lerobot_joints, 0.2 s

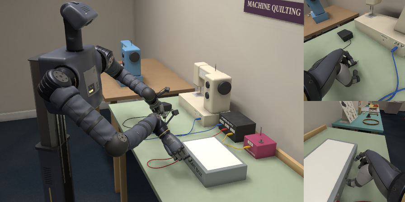R joints 52 10 -87 91 5 -96 148, 555 21 76, 48 32 -82, 55 -83 0, 48, tips 15 4 124, 15 90 125, 6 43 74, -10 40 66, -21 39 59. L joints -18 62 -14 127 12 -100 156, 348 450 65, 43 7 -90, 31 -95 7, 12, tips 17 -28 106, 18 -66 108, 7 -44 75, -10 -40 66, -21 -39 59. Torso joints 795. Base. Camera 789 -1371 894, -26 90 -36, 96 27 -1
{"right_j1.pos": 52.4, "right_j2.pos": 10.1, "right_j3.pos": -86.9, "right_j4.pos": 91.4, "right_j5.pos": 4.5, "right_j6.pos": -96.0, "right_j7.pos": 148.3, "right_grip.pos": 50, "right_thumb_x.pos": 15.0, "right_thumb_y.pos": 3.9, "right_thumb_z.pos": 124.1, "right_index_x.pos": 15.0, "right_index_y.pos": 89.9, "right_index_z.pos": 125.2, "right_middle_x.pos": 6.5, "right_middle_y.pos": 43.1, "right_middle_z.pos": 74.0, "right_ring_x.pos": -10.0, "right_ring_y.pos": 40.2, "right_ring_z.pos": 65.6, "right_little_x.pos": -21.3, "right_little_y.pos": 38.8, "right_little_z.pos": 59.2, "left_j1.pos": -18.3, "left_j2.pos": 62.1, "left_j3.pos": -14.3, "left_j4.pos": 127.3, "left_j5.pos": 11.7, "left_j6.pos": -99.5, "left_j7.pos": 156.1, "left_grip.pos": 12, "left_thumb_x.pos": 16.9, "left_thumb_y.pos": -28.0, "left_thumb_z.pos": 106.4, "left_index_x.pos": 17.7, "left_index_y.pos": -65.5, "left_index_z.pos": 107.7, "left_middle_x.pos": 6.5, "left_middle_y.pos": -43.9, "left_middle_z.pos": 74.5, "left_ring_x.pos": -9.5, "left_ring_y.pos": -40.0, "left_ring_z.pos": 66.0, "left_little_x.pos": -21.5, "left_little_y.pos": -38.6, "left_little_z.pos": 59.5, "t1.pos": 794.6, "forward.pos": 0.0, "left.pos": 0.0, "turn_left.pos": 0.0}

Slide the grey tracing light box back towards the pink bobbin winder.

{"right_j1.pos": 52.3, "right_j2.pos": 10.1, "right_j3.pos": -87.0, "right_j4.pos": 91.3, "right_j5.pos": 4.5, "right_j6.pos": -95.9, "right_j7.pos": 148.3, "right_grip.pos": 50, "right_thumb_x.pos": 15.9, "right_thumb_y.pos": 3.6, "right_thumb_z.pos": 123.8, "right_index_x.pos": 15.0, "right_index_y.pos": 89.8, "right_index_z.pos": 125.2, "right_middle_x.pos": 6.5, "right_middle_y.pos": 43.5, "right_middle_z.pos": 73.4, "right_ring_x.pos": -10.0, "right_ring_y.pos": 40.1, "right_ring_z.pos": 65.7, "right_little_x.pos": -21.3, "right_little_y.pos": 39.1, "right_little_z.pos": 59.1, "left_j1.pos": -20.8, "left_j2.pos": 54.9, "left_j3.pos": -12.3, "left_j4.pos": 124.4, "left_j5.pos": 4.7, "left_j6.pos": -104.9, "left_j7.pos": 158.7, "left_grip.pos": 12, "left_thumb_x.pos": 16.8, "left_thumb_y.pos": -28.2, "left_thumb_z.pos": 105.9, "left_index_x.pos": 17.3, "left_index_y.pos": -65.4, "left_index_z.pos": 107.6, "left_middle_x.pos": 6.0, "left_middle_y.pos": -43.9, "left_middle_z.pos": 74.4, "left_ring_x.pos": -9.4, "left_ring_y.pos": -40.2, "left_ring_z.pos": 65.7, "left_little_x.pos": -21.3, "left_little_y.pos": -38.6, "left_little_z.pos": 59.5, "t1.pos": 794.3, "forward.pos": 0.0, "left.pos": 0.0, "turn_left.pos": 0.0}
